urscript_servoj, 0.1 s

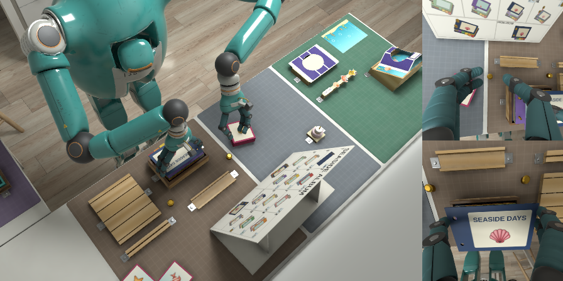R joints 64 28 -38 102 54 -116 154, 465 -83 910, 11 -2 -99, 0 -100 2, 126, tips 0 -83 141, 12 80 143, -12 80 143. L joints 95 58 -82 114 -115 66 -6, 523 102 960, 47 -14 -87, -3 -99 14, 34, tips 0 26 145, 12 -25 146, -12 -25 146. Torso joints 473. Base. Camera 913 -425 2016, -34 36 -87, 65 76 6
servoj([1.1151, 0.4896, -0.6615, 1.7733, 0.9418, -2.0180, 2.6799]) # right
rq_move(0) # right
set_thumb([0.000, -0.083, 0.141]) # right
set_index([0.012, 0.080, 0.143]) # right
set_middle([-0.012, 0.080, 0.143]) # right
servoj([1.6603, 1.0162, -1.4321, 1.9848, -2.0073, 1.1508, -0.1073]) # left
rq_move(186) # left
set_thumb([0.000, 0.026, 0.145]) # left
set_index([0.012, -0.025, 0.146]) # left
set_middle([-0.012, -0.025, 0.146]) # left
set_torso([0.473])
set_base([0.000, 0.000, 0.0000])

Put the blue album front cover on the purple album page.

servoj([1.1562, 0.4584, -0.6908, 1.6821, 1.0309, -2.0203, 2.6973]) # right
set_thumb([0.000, -0.065, 0.148]) # right
set_index([0.012, 0.067, 0.148]) # right
set_middle([-0.012, 0.067, 0.148]) # right
rq_move(185) # left
set_index([0.012, -0.025, 0.147]) # left
set_base([0.000, 0.000, 0.0001])
